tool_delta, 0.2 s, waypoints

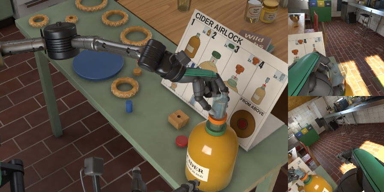R 37 677 479, 28 44 85, 95 0 -31, 96, tips 15 -12 123, 21 106 124, 4 106 125, -13 107 122, -28 104 102. L 185 778 772, 40 77 -50, -80 3 -59, 15, tips 17 -29 123, 15 -74 124, 6 -45 62, -10 -42 56, -22 -42 51. Camera 1061, 0 69 72, 100 0 0

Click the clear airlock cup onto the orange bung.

R499502501500500500500 L491500513498498498485t503460480i509551474m500500500r500499500l501501500
